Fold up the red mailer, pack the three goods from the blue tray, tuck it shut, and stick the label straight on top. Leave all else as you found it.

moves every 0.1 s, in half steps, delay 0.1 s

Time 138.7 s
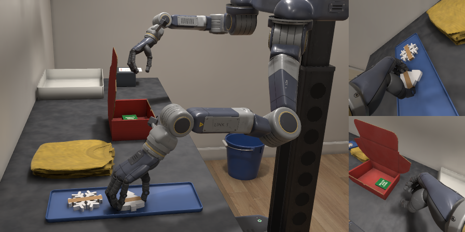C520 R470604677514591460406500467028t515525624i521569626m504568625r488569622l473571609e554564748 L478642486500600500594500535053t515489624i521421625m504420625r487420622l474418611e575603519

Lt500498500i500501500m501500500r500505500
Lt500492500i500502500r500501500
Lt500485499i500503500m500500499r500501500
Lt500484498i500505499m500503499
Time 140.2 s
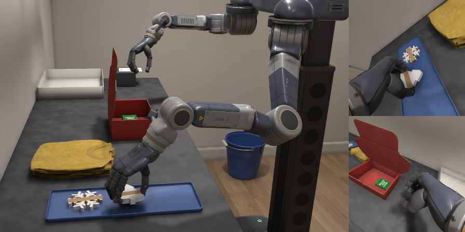C520 R470604677514591460406500467028t515525624i521569626m504568625r488569622l473571609e554564748 L477636486500600500594500535051t515487624i521422625m504421625r487423621l472410609e575601518

L503410517
L508426548500502500500e497482485
L512452579500504498500
L516474606500504498500
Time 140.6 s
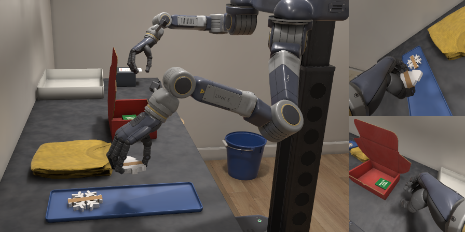C520 R470604677514591460406500467028t515525624i521569626m504568625r488569622l473571609e554564748 L479618496500600500594500534051t515487624i521422625m504421625r487423621l472410609e575597514

L518490627500504500500
L521496634500506500500e502528525
L520496636e492520521
L518494635502504498500e482518523
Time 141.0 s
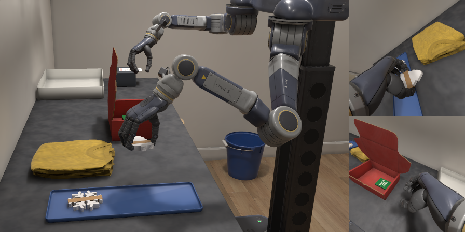C520 R470604677514591460406500467028t515525624i521569626m504568625r488569622l473571609e554564748 L483616525500600499595501531051t515487624i521422625m504421625r487423621l472410609e575604520

L519496633502506498500e473516526
L517496633500506500500e463512524
L515496633500506500500e451506526
L507496633e436498529
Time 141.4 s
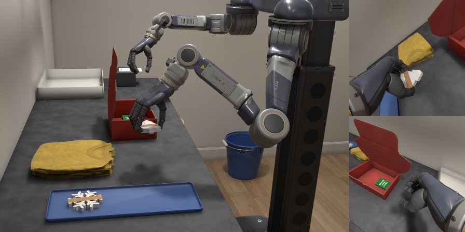C520 R470604677514591460406500467028t515525624i521569626m504568625r488569622l473571609e554564748 L486615555500600499596500527051t515487624i521422625m504421625r487423621l472410609e567606525

L495496631502506500500e423490535
L483498631502506500500e413484543
L475500630500504498500e407476554
L470498631500506500500e409472567
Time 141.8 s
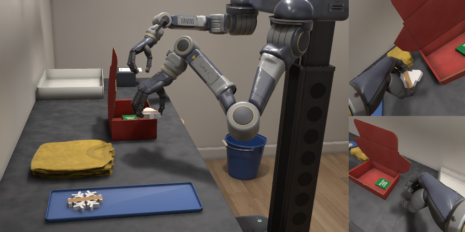C520 R470604677514591460406500467028t515525624i521569626m504568625r488569622l473571609e554564748 L483615584500600500597500523051t515487624i521422625m504421625r487423621l472410609e548603535

L467500626e420474573
L457514602502504500500e439478566
L448532574e462486552
L454552543e486500534
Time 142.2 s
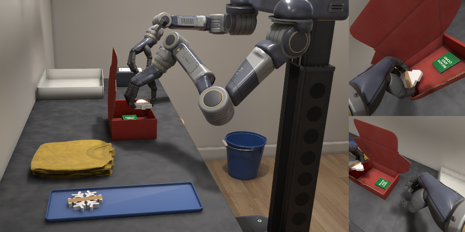C520 R470604677514591460406500467028t515525624i521569626m504568625r488569622l473571609e554564748 L475617606501600499598499521051t515487624i521422625m504421625r487423621l472410609e536599547

L464568520e503512517
L481580507
L496582499
L503564496
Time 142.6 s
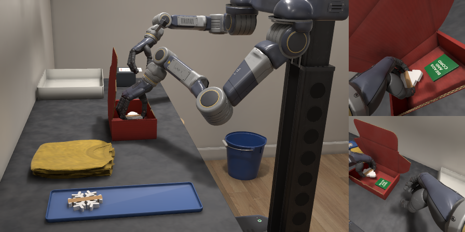C520 R470604677514591460406500467028t515525624i521569626m504568625r488569622l473571609e554564748 L468633611501600500598499521051t515487624i521422625m504421625r487423621l472410609e535600552

L503542496t501487499i499508499m500505500r501500500
L503524496
L502514498
hold
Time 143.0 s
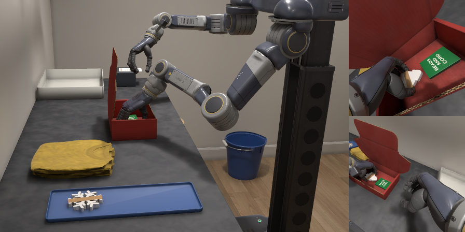C520 R470604677514591460406500467028t515525624i521569626m504568625r488569622l473571609e554564748 L468642611500600500598500521051t516487624i521422625m504421625r488423621l472410609e539605553

hold
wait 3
L503498496
hold
hold
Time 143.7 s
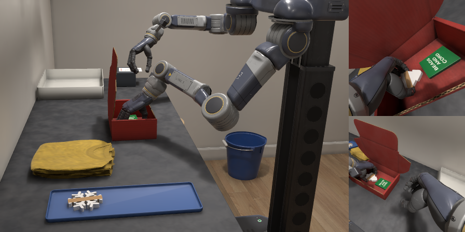C520 R470604677514591460406500467028t515525624i521569626m504568625r488569622l473571609e554564748 L468642611500600500598500521051t516487624i521422625m504421625r488423621l472410609e539605552

L502498498
hold
Lt500490499i500506499m500504499
Lt500497500i500502500m500501500
Lt500501500i500499500m500499500r500499500l500499500
Lt500502500i500498500m500498500r500497500l500498499
Lt500503500i500496500m500497500r500496500l500496499
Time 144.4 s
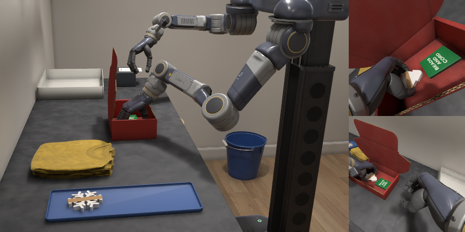C520 R470604677514591460406500467028t515525624i521569626m504568625r488569622l473571609e554564748 L468642610500600500598500521054t515489624i521420625m505420625r488422621l473410609e540605552

Lt500503500i500496500m500496500r500496500
Li500496500m500496500r500495500l500498499
Lt500501500l500502501
L502496498l500504501
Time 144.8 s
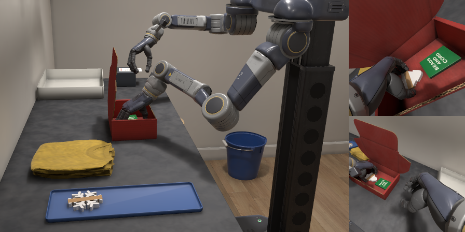C520 R470604677514591460406500467028t515525624i521569626m504568625r488569622l473571609e554564748 L468642610500600500598500521061t515492625i521416625m505415625r488416621l473407608e540605552

L502486498l500505501
L502470498t500499500l500502500e487486496
L502444498l500502500e478476496
L505422497e474472497
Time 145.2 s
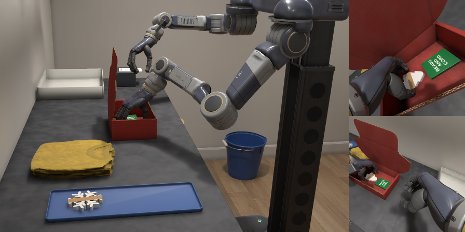C520 R470604677514591460406500467028t515525624i521569626m504568625r488569622l473571609e554564748 L468635610500600500598500521061t515491624i521416625m505415625r488415621l473412609e537602552

L521414494e481476495
L540418483t500501500i500499500m499499500r500498500e490482486
L549434462l500498500
L551452442t500504500i500496500m500497500r500496500
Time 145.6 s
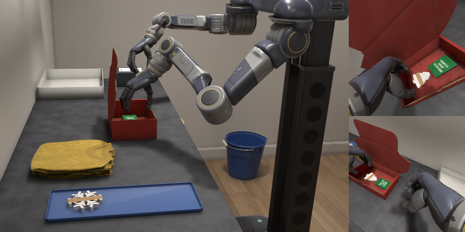C520 R470604677514591460406500467028t515525624i521569626m504568625r488569622l473571609e554564748 L475618606500600500598500521062t515492625i521415625m504414625r488414621l473413609e535599548

L543474418500498500500
L534492398t500504500i500496500m500496500r500497500l500499500e560520440
L530500392t500504500i500497500m500496500r500497500l500498500e568518437
L528502391500498498500t500504500i500496500m500496500r500496500l500497499e573518446
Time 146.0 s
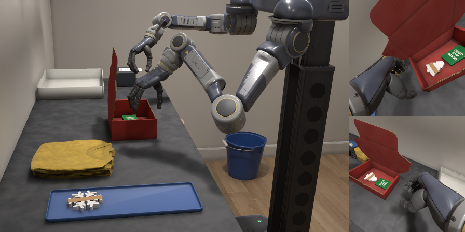C520 R470604677514591460406500467028t515525624i521569626m504568625r488569622l473571609e554564748 L482614589499600500598501521070t515495625i521411625m504411625r487411621l472410609e544602539

L524500390t500504500i500496500m500496500r500496500l500495498e573516456
L513500391498498500500t500504500i500496500m500496500r500496500l500495498e568512461
L495502389498496500500t500504500i500497500m500496500r500496500l499493497e555504467
L478502386t500504500i500496500m500496500r500496500l499494497e540494471
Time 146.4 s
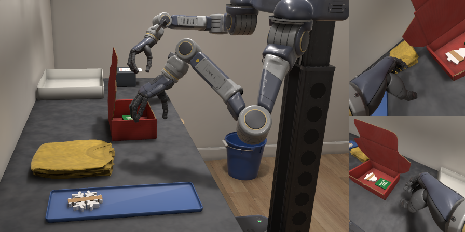C520 R470604677514591460406500467028t515525624i521569626m504568625r488569622l473571609e554564748 L485615565500600500597500523080t515501625i521406625m504406625r487406621l473406608e560606528

L462504383500498500500e523484472
L450506383500496500500t500503500i500497500m500497500r500497500l500495498e509478473
L444504382e496474475
L444504382500498502500t500503500i500497500m500497500r500497500l499495498e488470476
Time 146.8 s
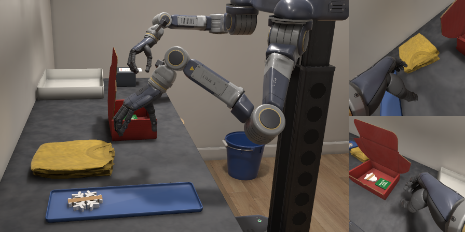C520 R470604677514591460406500467028t515525624i521569626m504568625r488569622l473571609e554564748 L474616535501600500597499525089t515505625i522401625m504401625r487401621l473402606e565601521

L444504382500496502500e482466478
L444504382t500503500i499497500m500497500r500496500l500497499e473460481
L442504384l500498499
L443506386498496502500t500502500i500498500m500497500r500497500l500498499
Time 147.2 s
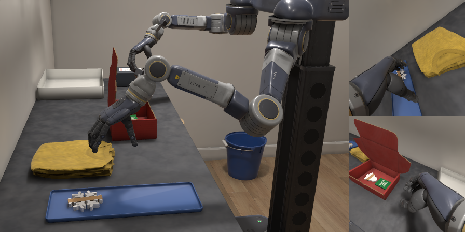C520 R470604677514591460406500467028t515525624i521569626m504568625r488569622l473571609e554564748 L461617509501600501596499527096t515509624i521397625m504398626r487397622l472399604e560592516

L446510393
L452518406t500501500m500498500
L469536437500498502500
L485554471
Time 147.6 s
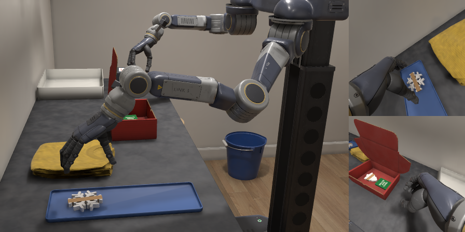C520 R470604677514591460406500467028t515525624i521569626m504568625r488569622l473571609e554564748 L451622489501600501596499529096t515510624i521398626m504396626r487396622l472397603e550584517

L495550493
L500532502
L502516502
hold
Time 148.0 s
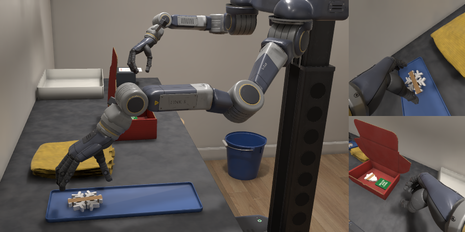C520 R470604677514591460406500467028t515525624i521569626m504568625r488569622l473571609e554564748 L450630487500600500596500529096t515510624i521398626m504396626r487396622l472397603e549586518

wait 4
L502498502
hold
hold
hold
L502508500
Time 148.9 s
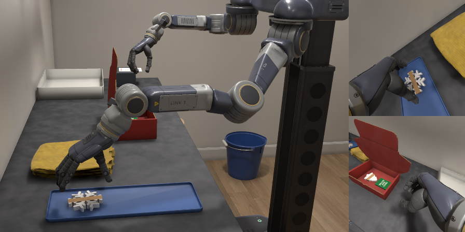C520 R470604677514591460406500467028t515525624i521569626m504568625r488569622l473571609e554564748 L450631488500600500596500529096t515510624i521398626m504396626r487396622l472397603e549586519

L500518500
L500530500500502500500
L500538500
L500538500
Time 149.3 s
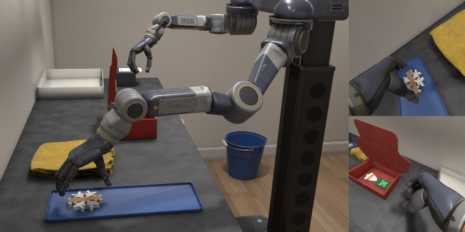C520 R470604677514591460406500467028t515525624i521569626m504568625r488569622l473571609e554564748 L450635488500600500596500529096t515510624i521398626m504396626r487396622l472397603e548587520

L502530500
L502520500
L502512500
hold
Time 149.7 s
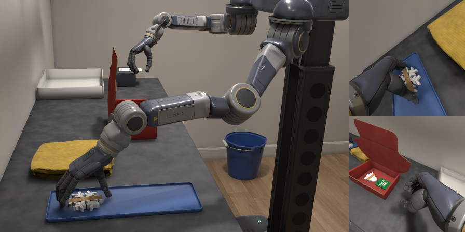C520 R470604677514591460406500467028t515525624i521569626m504568625r488569622l473571609e554564748 L450642487500600500596500528096t515510624i521398626m504396626r487396622l472397603e547589522

hold
hold
Lt500494501i500502500m500504500r500505500l500504502
hold
Lm500505500r500505500
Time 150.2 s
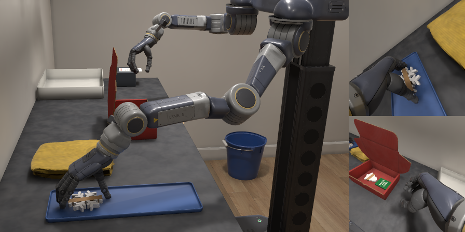C520 R470604677514591460406500467028t515525624i521569626m504568625r488569622l473571609e554564748 L449642488500600500596500528094t515508624i521401626m504397625r487399622l472400604e547589522

Li500498499m500505500r500505500
Lt500503500i500493498m500505500r500505500
Lm500505500r500505500l500497498
Lm500505500r500505500
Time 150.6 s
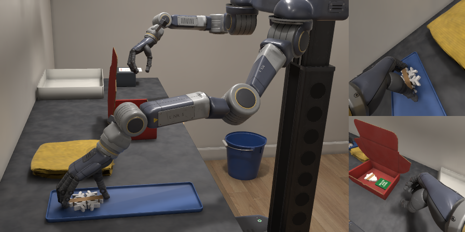C520 R470604677514591460406500467028t515525624i521569626m504568625r488569622l473571609e554564748 L449642488500600500596500528091t515507625i521400626m504403625r487406621l472401605e547589522

Lm500505500r500505500l500496498
Lm500505500r500505500l500497499
Lm500505500r500505500l500498499
Lm500505500r500505500
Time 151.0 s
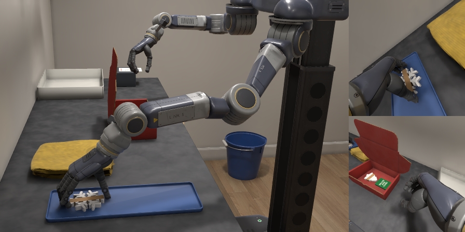C520 R470604677514591460406500467028t515525624i521569626m504568625r488569622l473571609e554564748 L449642488500600500596500528091t515508624i521398625m504408625r487412621l472396602e547589522

Lm500505500r500505500
Lm500505500r500505500
Lt500494501i500501500m500501500r500493500l500501501
Lt500487503i500503501m500501500
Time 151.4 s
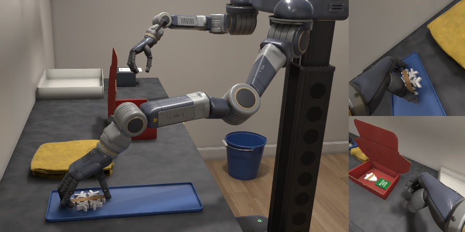C520 R470604677514591460406500467028t515525624i521569626m504568625r488569622l473571609e554564748 L450642488500600500596500528089t515509624i521399626m504410625r487416622l472398604e547589522

Lt500483503i500505501m500503500
L502500500t500487502m500505500
Lt499490502m500508500l500499499
L502502500i500502500m501511499
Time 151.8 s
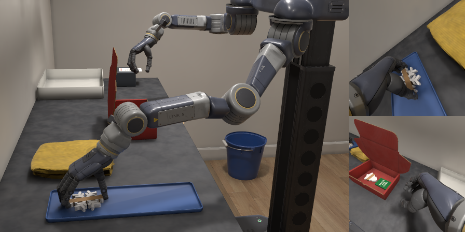C520 R470604677514591460406500467028t515525624i521569626m504568625r488569622l473571609e554564748 L450642488500600500596500528082t516502626i521404627m503406625r487408621l472399604e547589522

Lt499492501i500501501m501511500l500498499
Lm501510500l500498499
hold
hold
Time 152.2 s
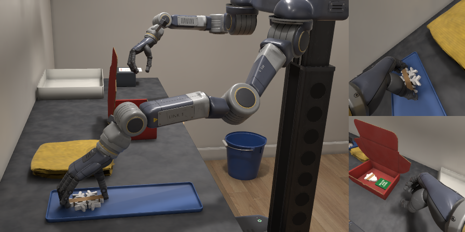C520 R470604677514591460406500467028t515525624i521569626m504568625r488569622l473571609e554564748 L449642488500600500596500528082t515503625i521405627m504407625r487408621l472397603e547589522

L504496501
L504488501e501492492
L502478500
L502468500
L502472500
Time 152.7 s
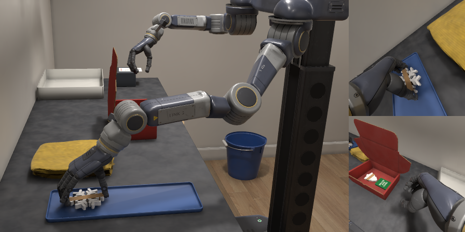C520 R470604677514591460406500467028t515525624i521569626m504568625r488569622l473571609e554564748 L450640488500600500596500528082t515503625i521405627m504407625r487408621l472397603e548588520

L502480500
hold
hold
Lt498491501
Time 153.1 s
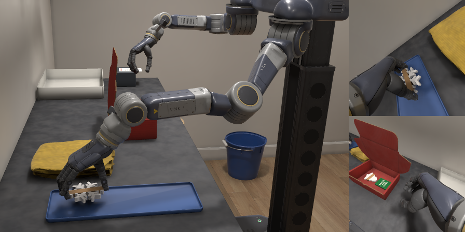C520 R470604677514591460406500467028t515525624i521569626m504568625r488569622l473571609e554564748 L450636488500600500596500528082t515503625i521405627m504407625r487408621l472397603e548587520

hold
L502496500
L502484500
L502466500
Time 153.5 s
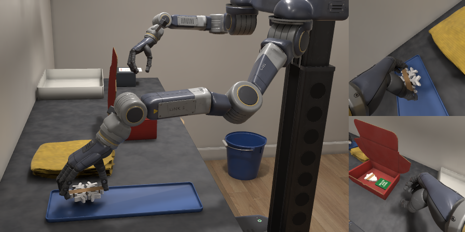C520 R470604677514591460406500467028t515525624i521569626m504568625r488569622l473571609e554564748 L450635488500600500596500528082t515503625i521405627m504407625r487408621l472397603e548586519

L504440503
L506422509500504500500
L517428529500512500500
L529448552500520500500
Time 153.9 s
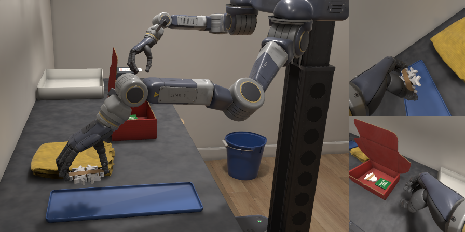C520 R470604677514591460406500467028t515525624i521569626m504568625r488569622l473571609e554564748 L451620491500600500597500524082t514503625i521405627m504407625r487408621l472397603e550584516

L542470574500528500500e539524489
L551488592500534500500e544532494
L553496601500538498500e540536501
L555498603502540498500e533534506
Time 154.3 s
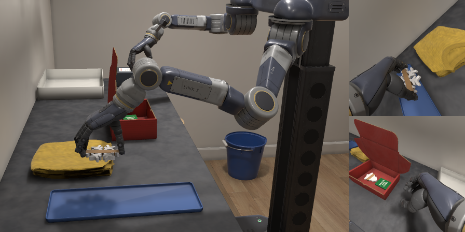C520 R470604677514591460406500467028t515525624i521569626m504568625r488569622l473571609e554564748 L460616507500600499600501504082t514503625i521405627m504407625r487408621l472397603e558589515

L555498603502540498500
L553498603502540500500
L553498603502540500500
L555498603500538498500
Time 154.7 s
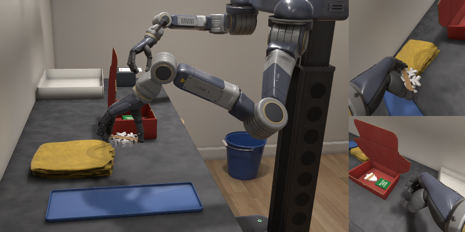C520 R470604677514591460406500467028t515525624i521569626m504568625r488569622l473571609e554564748 L472616532499600500595501470082t514503625i521405627m504407625r487408621l472397603e566598518

L555498603500538498500e513516508
L553496603502540498500
L546498604502538498500
L536498606500538500500
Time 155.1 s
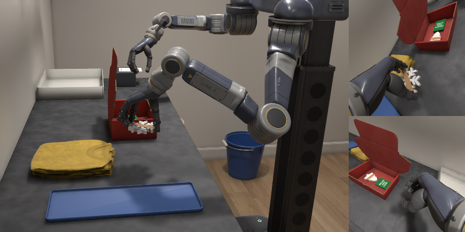C520 R470604677514591460406500467028t515525624i521569626m504568625r488569622l473571609e554564748 L484615555500600500583500444082t514503625i521405627m504407625r487408621l472397603e568602520

L522498605500536500500
L505498607502532498500t500491501r500501500e455490512
L491498608502530498500
L481500608500530500500
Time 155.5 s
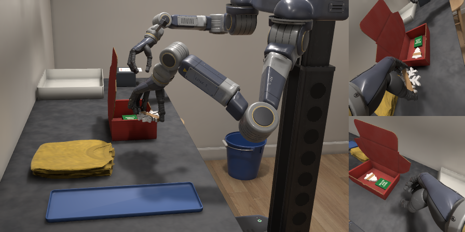C520 R470604677514591460406500467028t515525624i521569626m504568625r488569622l473571609e554564748 L485615579500600500566500425082t515503625i521405627m504407625r487409621l472397603e558600524

L476500610500530500500
L474498609502528500500
L474498609502528502500e427472546
L475500607502528502500e430468550
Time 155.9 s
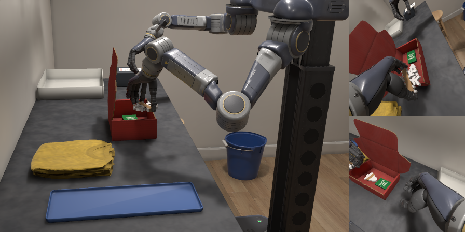C520 R470604677514591460406500467028t515525624i521569626m504568625r488569622l473571609e554564748 L479615604500600500547499412082t515503625i521405627m504407625r487409621l472397603e541595533

L469508594502524500500
L460520578502518500500
L452538552
L450554530500502502500
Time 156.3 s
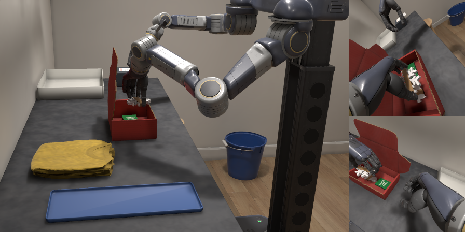C520 R470604677514591460406500467028t515525624i521569626m504568625r488569622l473571609e554564748 L470620622501600500534499406082t515503625i521405627m504407625r487409621l472397603e530590546

L470568511
L492574499
L501560494
L503538496e508512499
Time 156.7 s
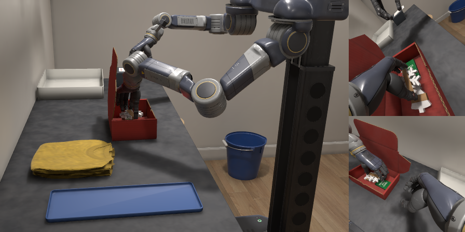C520 R470604677514591460406500467028t515525624i521569626m504568625r488569622l473571609e554564748 L466633623501600499534499406082t515503625i521405627m504407625r487409621l472397603e530594550

L502522498
L500512498
hold
hold
